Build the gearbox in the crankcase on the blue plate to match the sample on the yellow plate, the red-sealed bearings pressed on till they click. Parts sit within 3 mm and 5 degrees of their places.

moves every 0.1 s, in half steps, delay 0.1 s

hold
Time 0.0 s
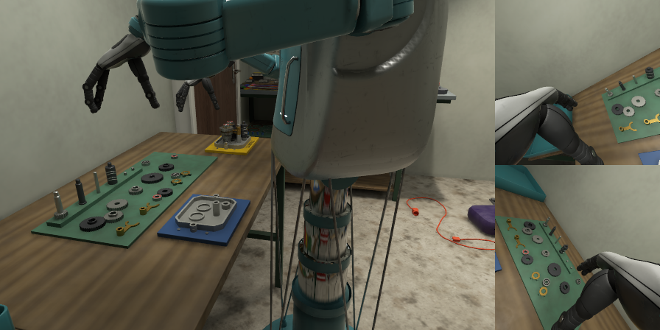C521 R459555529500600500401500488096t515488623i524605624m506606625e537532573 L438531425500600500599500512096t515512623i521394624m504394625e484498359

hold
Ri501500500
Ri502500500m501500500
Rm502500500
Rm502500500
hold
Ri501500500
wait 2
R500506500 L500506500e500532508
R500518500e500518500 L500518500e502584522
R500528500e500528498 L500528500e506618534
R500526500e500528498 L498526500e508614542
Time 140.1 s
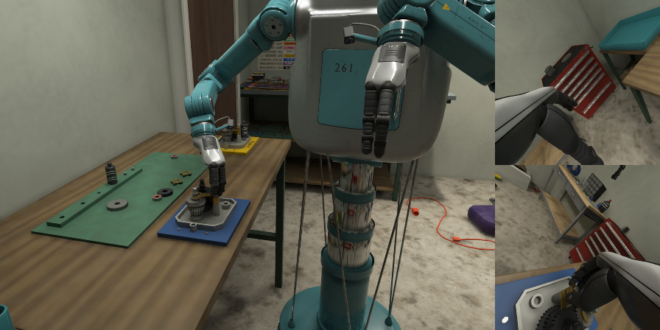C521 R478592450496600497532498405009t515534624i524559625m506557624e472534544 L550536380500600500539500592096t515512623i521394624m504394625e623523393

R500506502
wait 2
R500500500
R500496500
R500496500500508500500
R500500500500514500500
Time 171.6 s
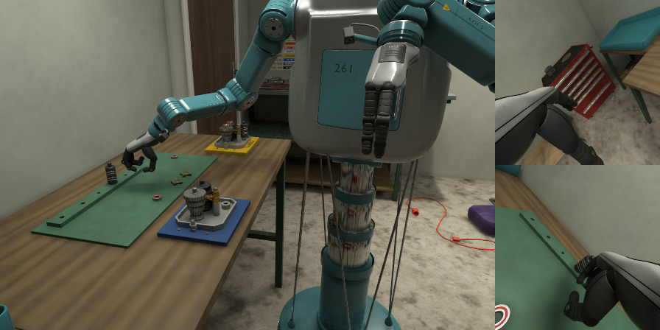C521 R412599503494600501401494513009t518529606i518564608m506544574e492547550 L550536380500600500539500592096t515512623i521394624m504394625e623523393

R446502604500508502500e494472530
R450502602502508502500
R452502596502508500500
R460502578500508500500
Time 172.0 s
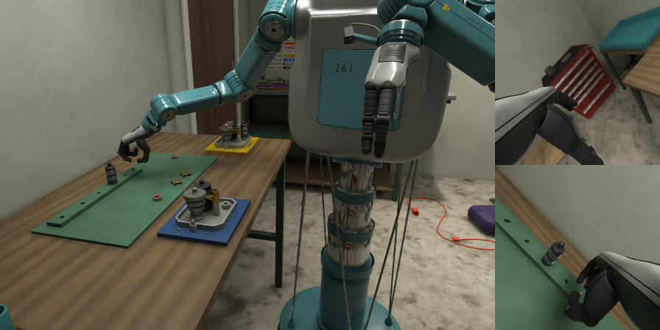C521 R401600524494600502402493519009t518529606i518564608m506544574e490541555 L550536380500600500539500592096t515512623i521394624m504394625e623523393

R472500558
R486500532
R496500512
hold
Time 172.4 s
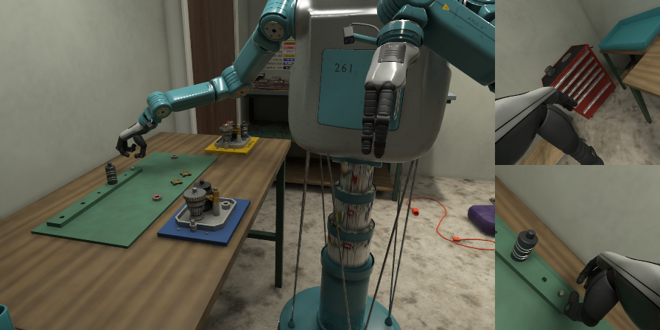C521 R397600532493600501402493521009t518529606i518564608m506544574e489539556 L550536380500600500539500592096t515512623i521394624m504394625e623523393

hold
hold
R498516492
R496532488500502500500
R496538490
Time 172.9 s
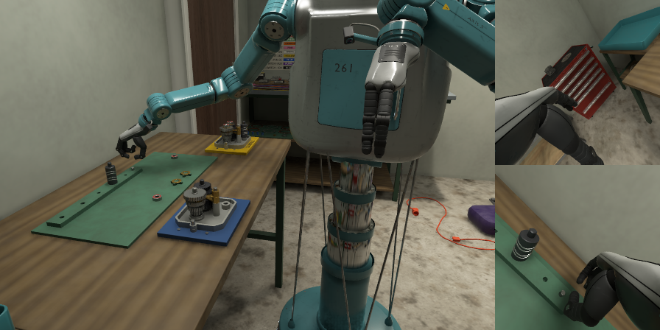C521 R396603530493600501403493522009t518529606i518564608m506544574e489541554 L550536380500600500539500592096t515512623i521394624m504394625e623523393

R498536496
R500534500
R502530500
R500518498
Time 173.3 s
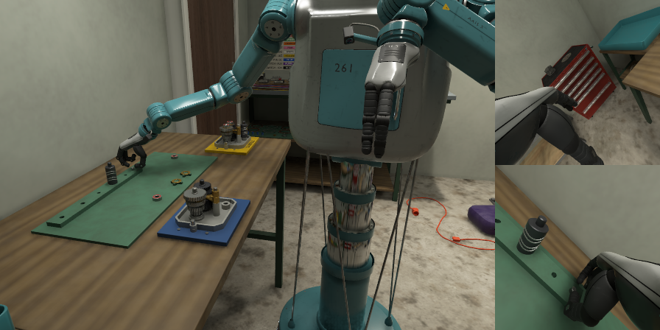C521 R396610530493600501403493522009t518529606i518564608m506544574e488543551 L550536380500600500539500592096t515512623i521394624m504394625e623523393

R500508500
hold
hold
R500500500t500505500i500495500
hold
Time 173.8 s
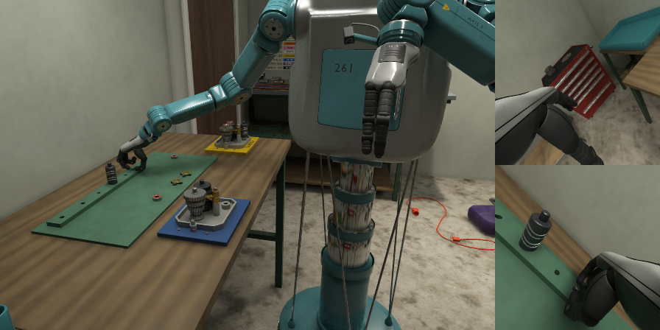C521 R396611530493600502403493522008t518530606i518563608m506544574e488544551 L550536380500600500539500592096t515512623i521394624m504394625e623523393

Ri501495500
Ri501495500
Rt500501500i501495500
Rt500502500i500495500
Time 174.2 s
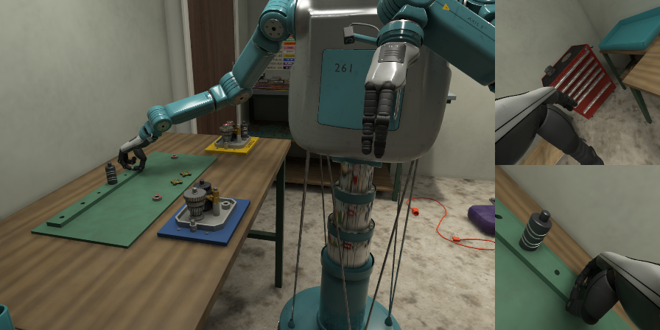C521 R396611530493600502403493522001t518534606i519557608m506544574e488544551 L550536380500600500539500592096t515512623i521394624m504394625e623523393

Rt500499500i500499499
Rt500502498i500498497m500500498
Rt501504497i501496496m500500497
Ri501496498m500500497
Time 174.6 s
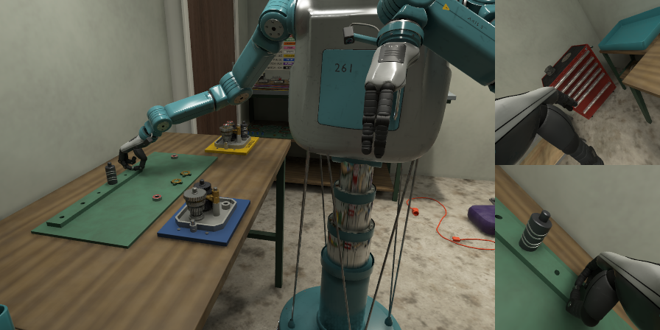C521 R396611530493600502403493522000t518535605i519555607m507544572e488544551 L550536380500600500539500592096t515512623i521394624m504394625e623523393

R500496500t501505498i501495498m500500497
R500490500m500500497
R500480500m500500497
R500466500m500500497e498484518
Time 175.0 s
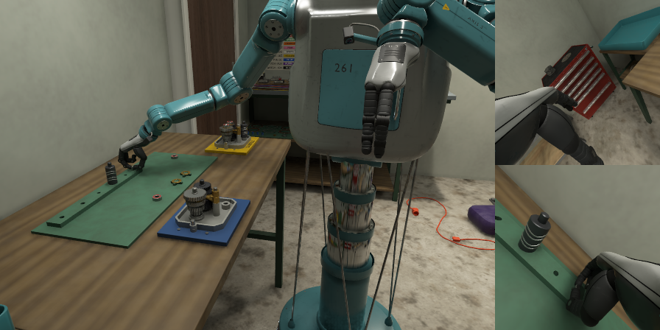C521 R396609530493600502403493522000t518535605i519555607m507544569e489543551 L550536380500600500539500592096t515512623i521394624m504394625e623523393

R512460490
R532464472t500505498m500500497
R554478454
R570490440m500500497
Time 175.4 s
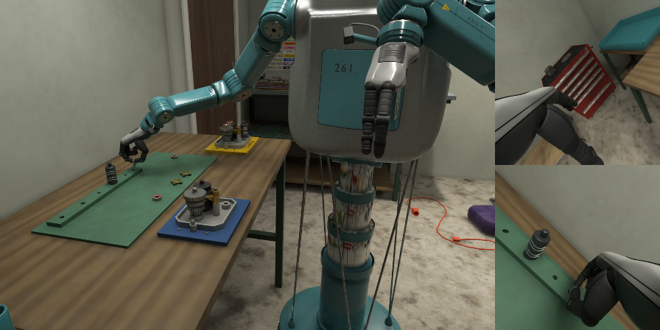C521 R402602525493600502403493522000t518535606i519555607m507544565e492543555 L550536380500600500539500592096t515512623i521394624m504394625e623523393

R582498430
R584500428e542526492
R584500428e538524488
R584500428e538524484
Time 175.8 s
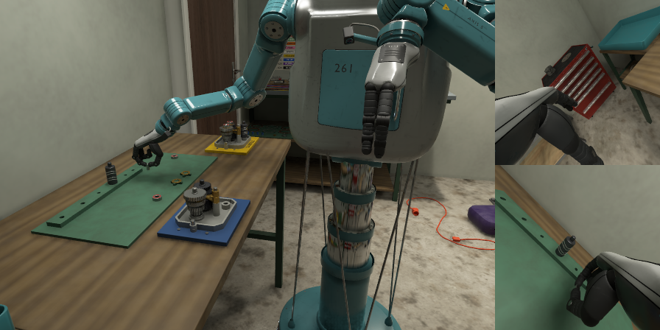C521 R420602510493600502403493522000t518535606i519555607m507544563e502548553 L550536380500600500539500592096t515512623i521394624m504394625e623523393

R584498428
R582498428
R582500428
R584500428e532526466
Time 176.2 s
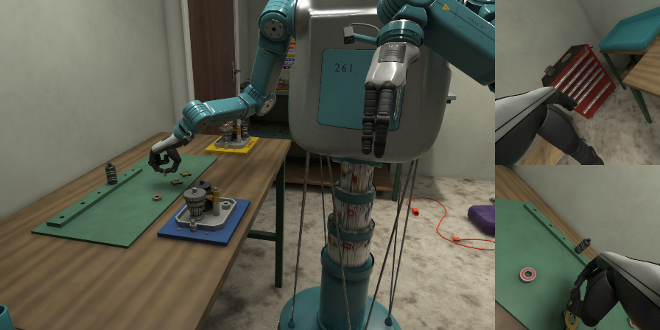C521 R437601495493600501403493522000t518535606i519555607m507544563e510554547 L550536380500600500539500592096t515512623i521394624m504394625e623523393

R584500430e532524466
R584500432e528522466
R584500438e514514476
R584502448e514510482
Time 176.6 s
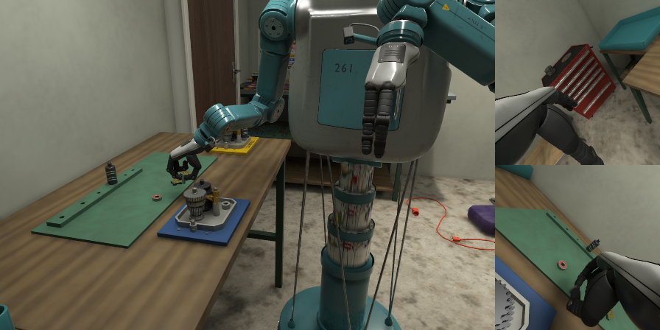C521 R455601481493600502403493522000t517535606i519555607m507544563e516558541 L550536380500600500539500592096t515512623i521394624m504394625e623523393

R584504456e514508486
R582508462e510506488
R572510470e504504492
R554514480e496502494
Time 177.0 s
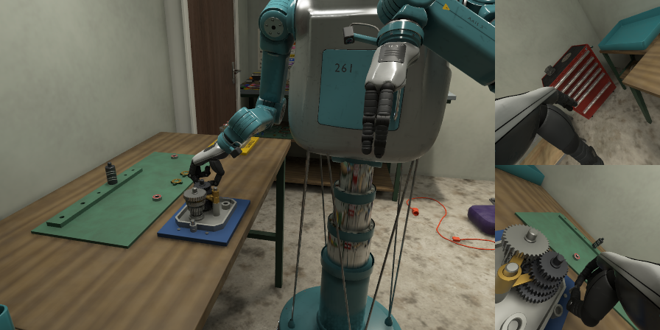C521 R471602473493600501403493522000t517535606i519555607m507544563e518560538 L550536380500600500539500592096t515512623i521394624m504394625e623523393

R534512488e490500498
hold
hold
hold
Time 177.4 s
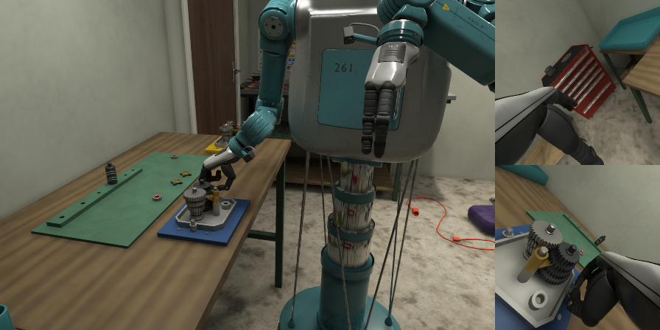C521 R476604472493600502403493522000t517535606i519555607m507544563e517560538 L550536380500600500539500592096t515512623i521394624m504394625e623523393

R498502504
R496506506
R496508506
R498510502
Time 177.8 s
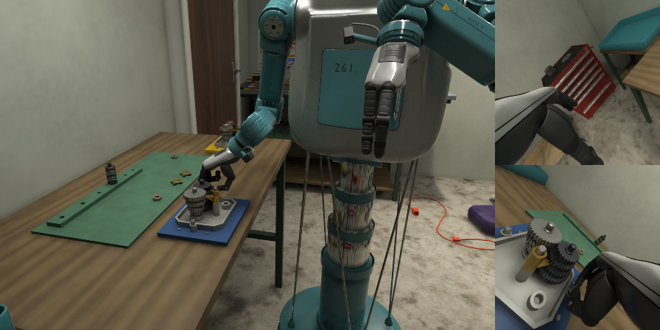C521 R475605473493600501403493522000t517535606i519555607m507544563e517559539 L550536380500600500539500592096t515512623i521394624m504394625e623523393

R500512500
R502510500
hold
R500502500
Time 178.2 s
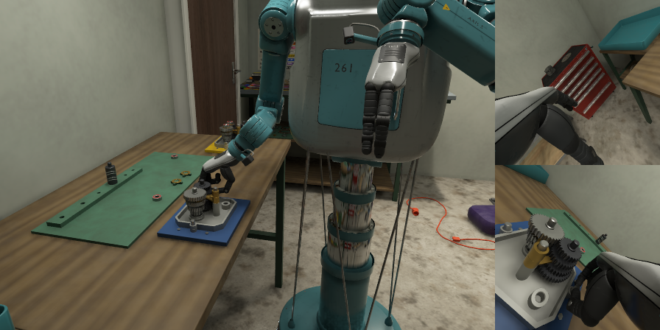C521 R475606473493600502403493522000t517535606i519555608m507544563e517559539 L550536380500600500539500592096t515512623i521394624m504394625e623523393

R500502500
hold
hold
Rt500503499i500497499
R500500500500498500500t500501500i500499500
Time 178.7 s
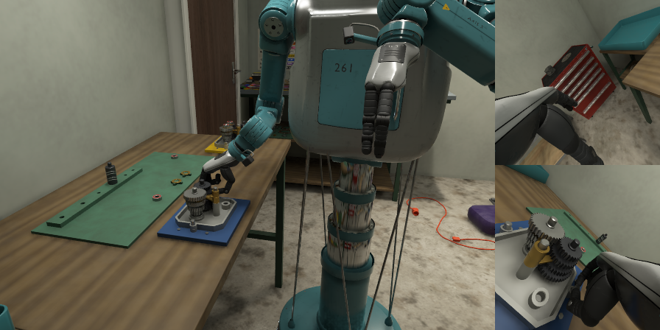C521 R475607473493600502403493522000t517535606i519555608m507544563e517559539 L550536380500600500539500592096t515512623i521394624m504394625e623523393

Rt500499500i500501500
Rt500498500i500502500
R500500500500498500500t500497499i500502499
R500496500t500497500i500503500
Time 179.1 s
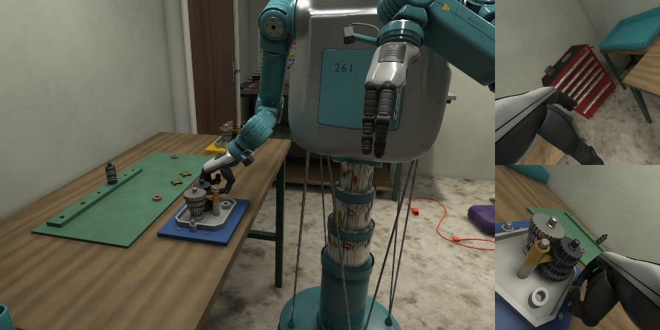C521 R475607473493600501402493521002t517533606i519557608m507544563e517559539 L550536380500600500539500592096t515512623i521394624m504394625e623523393

R500474500t500492501i499510500m500499504
R494456502500498500500t499489500i498514500m500500506
R468458512500488498500t499489502i498514500m500501507
R442474526500476498500t499493501m500500506e444468548
